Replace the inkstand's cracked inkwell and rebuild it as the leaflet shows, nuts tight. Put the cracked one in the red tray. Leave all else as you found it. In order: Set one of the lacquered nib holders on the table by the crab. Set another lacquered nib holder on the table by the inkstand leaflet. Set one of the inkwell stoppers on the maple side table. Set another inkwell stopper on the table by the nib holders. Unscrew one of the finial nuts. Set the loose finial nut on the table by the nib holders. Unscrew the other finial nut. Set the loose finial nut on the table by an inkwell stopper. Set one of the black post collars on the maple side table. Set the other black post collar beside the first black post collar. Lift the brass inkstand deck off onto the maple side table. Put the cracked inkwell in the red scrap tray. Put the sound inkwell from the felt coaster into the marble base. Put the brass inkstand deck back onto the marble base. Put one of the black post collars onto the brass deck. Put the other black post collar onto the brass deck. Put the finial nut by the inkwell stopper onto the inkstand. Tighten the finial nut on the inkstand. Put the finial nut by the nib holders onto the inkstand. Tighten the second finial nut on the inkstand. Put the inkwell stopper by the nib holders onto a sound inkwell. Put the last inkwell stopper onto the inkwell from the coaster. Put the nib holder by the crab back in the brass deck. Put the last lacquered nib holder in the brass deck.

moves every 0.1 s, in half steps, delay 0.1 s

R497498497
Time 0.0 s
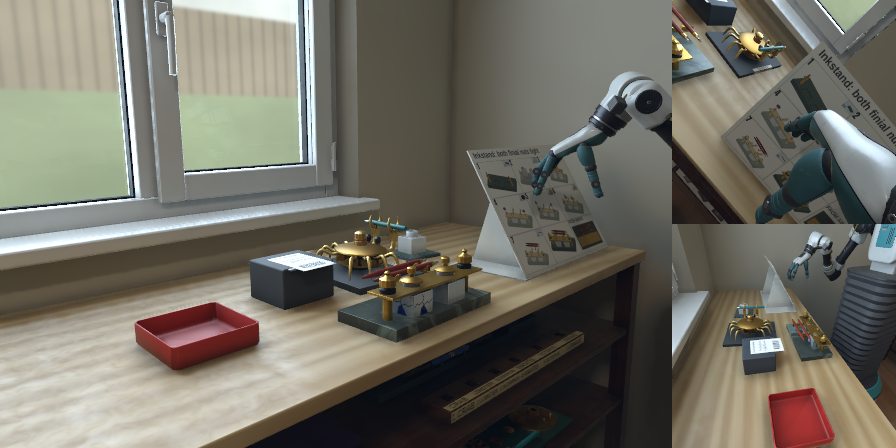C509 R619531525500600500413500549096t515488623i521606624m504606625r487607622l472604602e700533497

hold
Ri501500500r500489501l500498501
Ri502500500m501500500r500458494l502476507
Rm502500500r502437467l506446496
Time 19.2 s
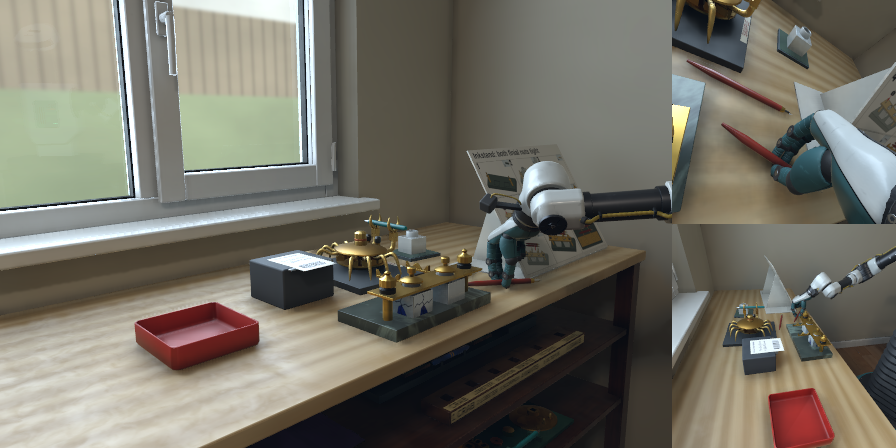C509 R582573505500600500476500597006t515536625i524557625m507557626r490542558l478541553e659520442

hold
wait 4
Rt501505499i500498500m500497499
Rt500501500i500499500m500499500
Rt500498500i500502500m500502500
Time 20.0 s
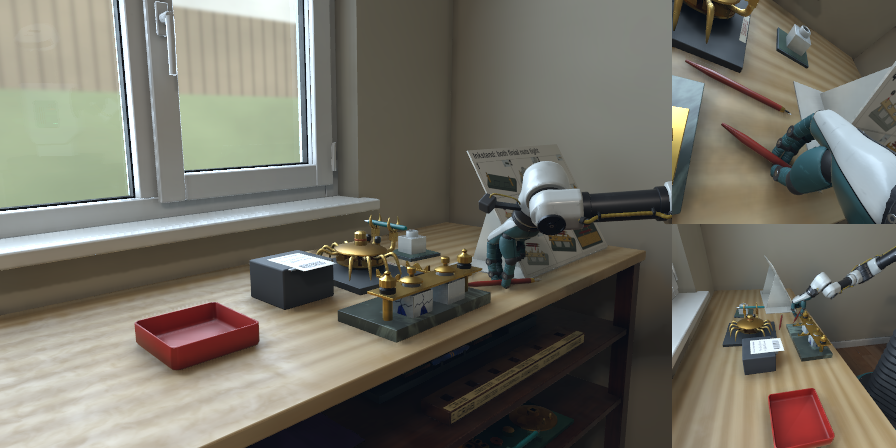C509 R582573505500600500476500597007t516535625i524558626m507557626r490542558l478541553e659520442

R499498498t500496500i500504500m500504500
Rt500495500i500506500m500507500r500500502l500499501
Rt499495500i500503500m500506500l500499504
Rt499497499m500505499r500497504
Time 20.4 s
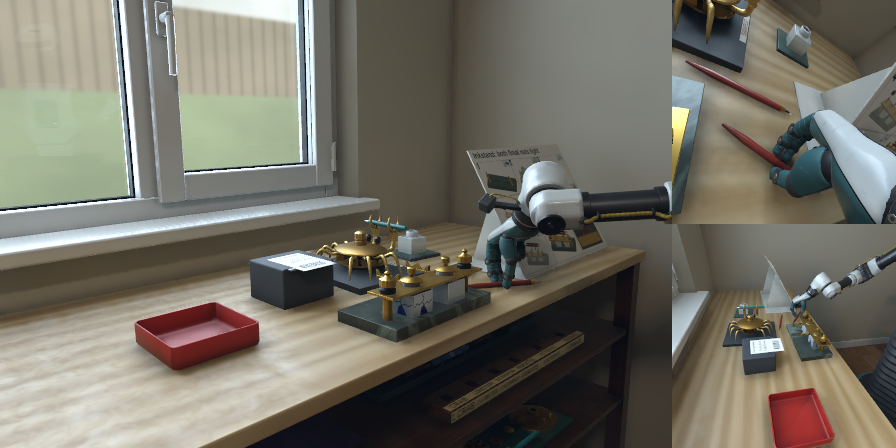C509 R581573505500600500476501597016t516531625i524562626m507562626r490541559l478540553e659520442

Rm499502499r500498504l500500503
R499488498t500496500i500504500m500503500
R499466498t500498500i500505499m500502500r500500502l501500502
R497438497502496501500r500500502
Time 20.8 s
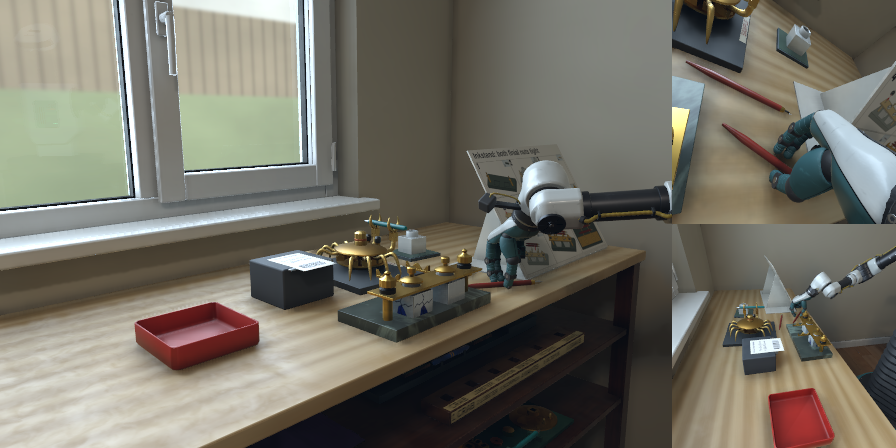C509 R581572505500600499476501597023t515528624i524565626m506566625r490539563l478540557e659520442

R492414492502490501500i500501500
R480406478500484500500r500501501l500499501
R464404464498480499500r500501501
R448416450498480499500i500499500r500501501
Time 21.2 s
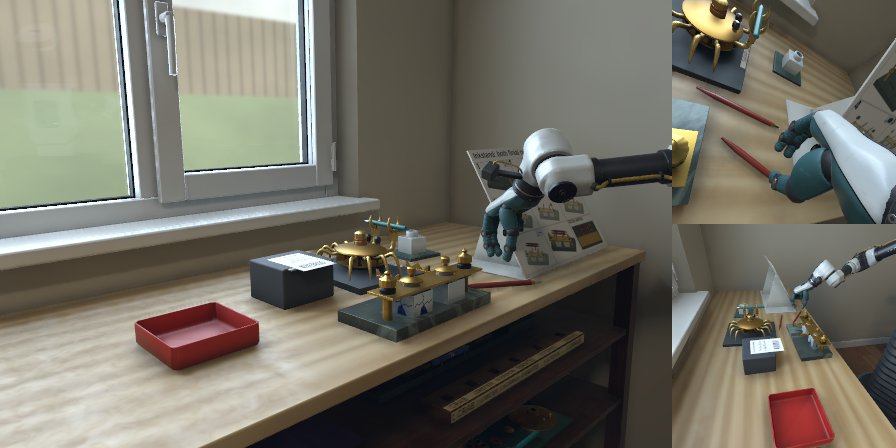C509 R578554502500600500467500595024t515527624i524567625m506567625r490540565l478539559e664503452

R437428442500480500500
R429444436500480500500
R424454429500480500500
R421466426500480500500
